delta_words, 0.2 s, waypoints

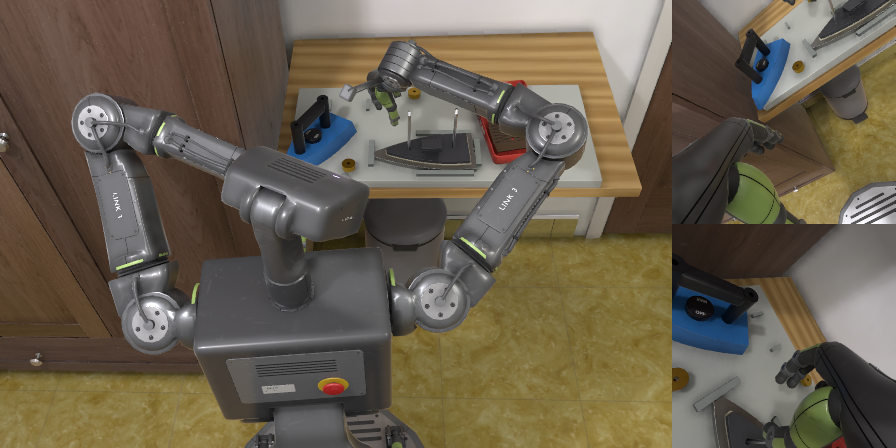R 42 935 1077, 16 99 6, -35 0 94, 45, tips 15 19 124, 24 77 125, 6 81 125, -10 41 66, -22 40 59. L -127 942 779, 0 99 -12, 4 -12 -99, 96, tips 15 12 123, 21 -106 124, 4 -106 125, -13 -107 122, -28 -104 102. Base. Camera 1074, -5 77 64, 100 7 0

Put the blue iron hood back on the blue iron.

R left 38 up 8 away 7 tipnear 1 ccw 8 tipleft 2 close 7t500502500i500495500m500493500r500500500l500500500 L right 0 tipaway 0 B500500500
